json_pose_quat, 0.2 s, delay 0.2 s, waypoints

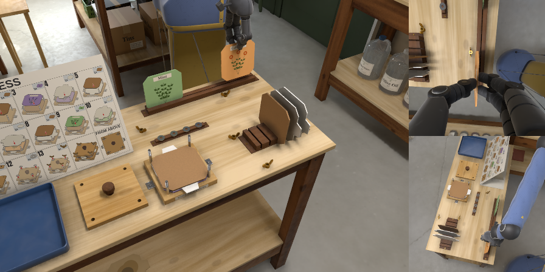R 562 19 1039, 5 2 -100, -97 -25 -6, 0, tips 0 -10 175, 15 9 177, -15 10 177. Base. Camera 1572 -300 1626, -70 14 -70, 20 98 0
{"arm": {"position": [0.562, 0.019, 1.039], "rotation": [0.023, -0.791, 0.612, -0.017], "gripper": 0.000, "thumb": [0.000, -0.010, 0.175], "index": [0.015, 0.009, 0.177], "middle": [-0.015, 0.010, 0.177]}, "base": [0.000, 0.000, 0.000]}

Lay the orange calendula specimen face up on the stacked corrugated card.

{"arm": {"position": [0.598, -0.010, 1.053], "rotation": [0.065, -0.788, 0.610, -0.049], "thumb": [0.000, 0.002, 0.170], "index": [0.015, 0.001, 0.174], "middle": [-0.015, 0.000, 0.173]}, "base": [0.000, 0.001, 0.000]}
